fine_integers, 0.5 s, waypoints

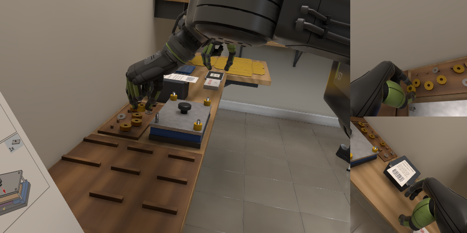R 384 -365 113, 0 0 -100, 97 26 0, 43, tips 15 18 125, 24 75 126, 6 76 125, -10 40 66, -22 39 60. L 524 32 79, 7 -16 -99, -95 -33 -1, 5, tips 15 -34 124, 16 -61 125, 7 -45 63, -10 -42 56, -22 -42 51. Base. Camera 330 717 327, 15 -92 -35, -98 -20 10
38360,-36453,11314,19153,24878,-22,4251,1508,1797,12469,2382,7530,12556,606,7567,12546,-979,4016,6630,-2160,3885,5971,52366,3195,7943,24768,-17683,2222,454,1528,-3360,12403,1555,-6137,12504,661,-4490,6296,-977,-4176,5637,-2183,-4167,5119,0,0,0

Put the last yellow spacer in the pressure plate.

38385,-36533,11256,19163,24878,-31,4248,1518,1804,12471,2376,7605,12550,602,7587,12534,-981,4020,6631,-2142,3878,5972,48465,3759,8971,21232,-21448,1925,0,1605,-4320,12137,1731,-5220,12243,658,-4492,6287,-1060,-4244,5563,-2135,-4108,5126,9,-3,-3
